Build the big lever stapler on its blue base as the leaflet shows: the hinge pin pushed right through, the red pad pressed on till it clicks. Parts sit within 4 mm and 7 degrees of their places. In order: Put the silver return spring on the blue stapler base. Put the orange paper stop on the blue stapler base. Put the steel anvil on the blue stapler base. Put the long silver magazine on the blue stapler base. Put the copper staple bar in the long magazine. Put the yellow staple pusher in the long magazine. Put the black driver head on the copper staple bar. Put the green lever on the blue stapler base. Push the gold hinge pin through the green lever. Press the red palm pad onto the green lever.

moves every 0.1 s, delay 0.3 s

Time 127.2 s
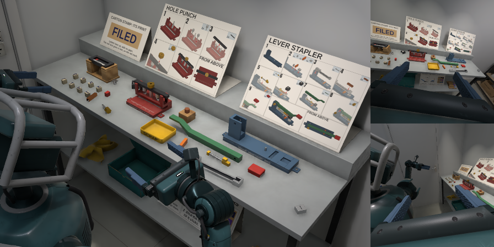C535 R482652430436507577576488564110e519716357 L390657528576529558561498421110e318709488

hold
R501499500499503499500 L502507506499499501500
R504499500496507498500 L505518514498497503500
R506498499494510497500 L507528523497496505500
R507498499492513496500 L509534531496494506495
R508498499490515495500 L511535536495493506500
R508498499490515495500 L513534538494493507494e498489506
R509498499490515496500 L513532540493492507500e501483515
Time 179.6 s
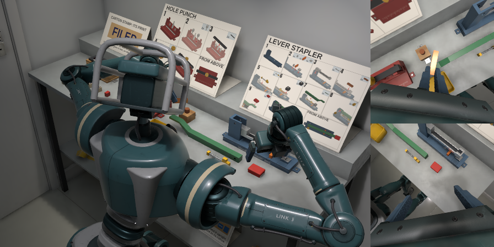C535 R564698486492591540598500521105e591681401 L497707581539590518509516402012e406682581

L548495474502514500500e551492506
L548495474502513500500e550490502
L548495474502513500500e551491498
L549495474502513499500e550494495
L548496474502513499500e549493491
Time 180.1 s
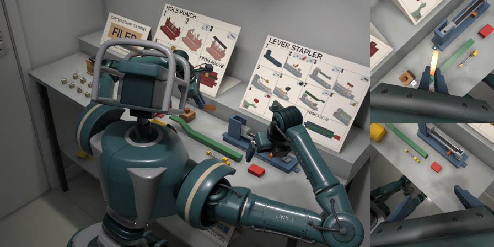C535 R564698486492591540598500521105e591681401 L521705569541591512487519403012e429679587

L548495474502514500500
L548495474503514499500
L548495474502513499500
L549495475502513499500
L548496475502513499500
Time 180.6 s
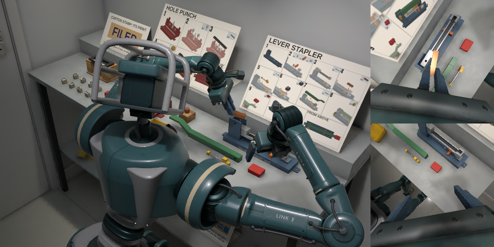C535 R564698486492591540598500521105e591681401 L550702554543590504460523411012e461675581

L545502476502512499500
L541508479502511498500
L533517484502509498500
L523525488501507499500
L514529493
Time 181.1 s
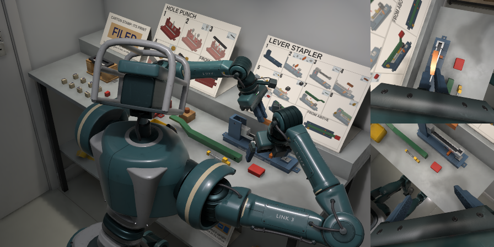C535 R564698486492591540598500521105e591681401 L575702541544590497441526423012e484674568

L507528497500502499500
L503523499
L501518500
L500510500
hold
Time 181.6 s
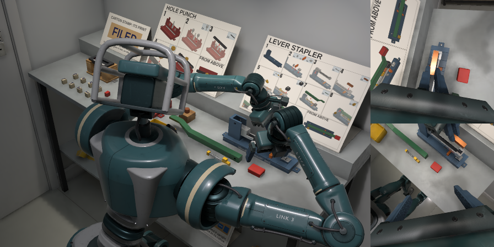C535 R564698486492591540598500521105e591681401 L582716537545589495436528428012e489681565

hold
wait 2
L500502501
L499504501500501501500
L499506500
L500506500500500500500
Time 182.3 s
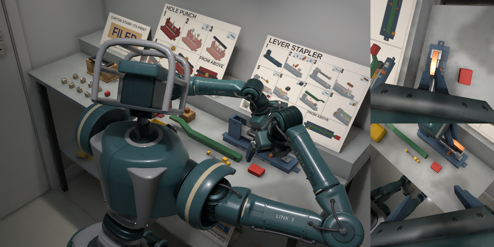C535 R564698486492591540598500521105e591681401 L582718537545589495436528428012e489682565

L500504499
L499502499499500501500
L500502501495500505500
L502503502490500510500
L503504502487500513500
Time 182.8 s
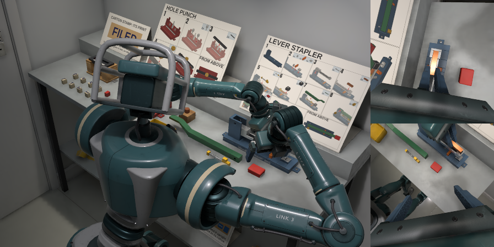C535 R564698486492591540598500521105e591681401 L582721537544590494436527428012e488683566

L502505501487500512500
L501507501491500506500
L502507500
L501505499499500499500
L501503499498500498500
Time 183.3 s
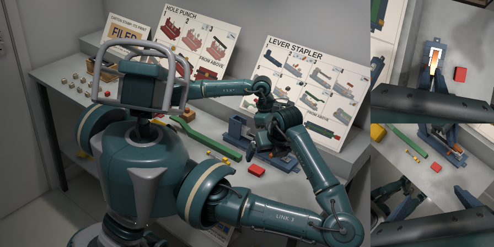C535 R564698486492591540598500521105e591681401 L583723538528593476433501426012e494685560

L500502500498499497500
L500502501498500497500
L500502501498500498500
L500503500498500498500
L500503500498500498500
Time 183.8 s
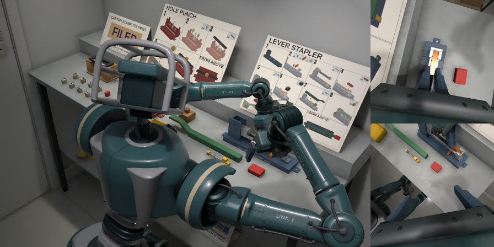C535 R564698486492591540598500521105e591681401 L583725538531591473433501426012e493688561

L500502500498500499500
hold
L500501500500500500500
hold
hold
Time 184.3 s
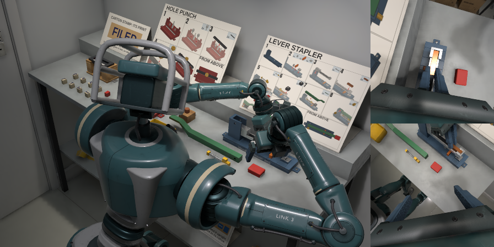C535 R564698486492591540598500521105e591681401 L583726538534589469433500425012e491690563

hold
L500500500
L500499500500500500511
hold
hold
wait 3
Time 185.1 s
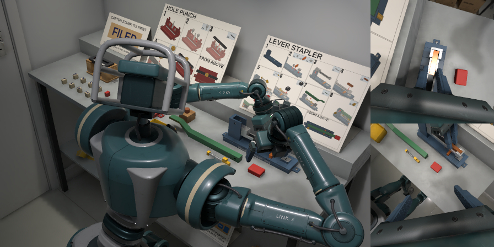C535 R564698486492591540598500521105e591681401 L583726538534589469433500425023e491690563

L494490499
L484482497500500500504
L468485496
L454494493501499501503
L448498492
L447498491500500501503
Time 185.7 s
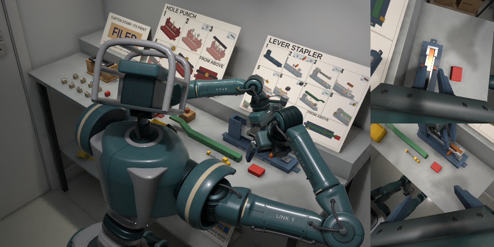C535 R564698486492591540598500521105e591681401 L576720536535589470433500425027e486688568

L446498491500500502500
L447500491
L455508493
L465517495500500501500
L480520496
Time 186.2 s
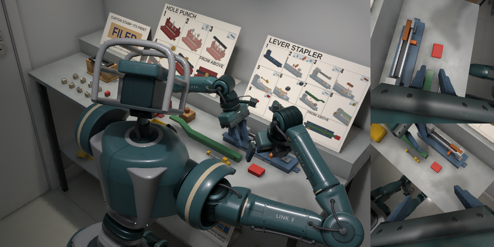C535 R564698486492591540598500521105e591681401 L548719532534590472434501424033e465689581

L493517498500500501503
L499510499
L500504500
hold
hold
